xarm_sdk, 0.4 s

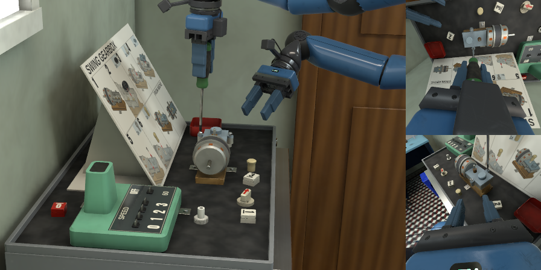R 574 -160 100, 38 74 -55, 89 -45 0, 42. L 684 -64 217, 2 0 -100, 21 98 0, 30. Base. Camera 428 1333 596, 17 -92 -35, -98 -18 2
right.set_servo_cartesian([573.8, -160.1, 99.5, -179.9, -56.7, 62.9])
right.set_gripper_position(384)
left.set_servo_cartesian([684.1, -64.0, 216.9, 180.0, 1.2, 167.9])
left.set_gripper_position(271)
base.move(0.0, 0.0, 0.0)

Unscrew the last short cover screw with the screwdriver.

right.set_servo_cartesian([573.6, -160.2, 99.6, -179.9, -56.7, 62.9])
left.set_servo_cartesian([681.7, -62.9, 208.0, 180.3, 1.0, 183.0])
left.set_gripper_position(0)
base.move(0.0, 0.1, 0.0)
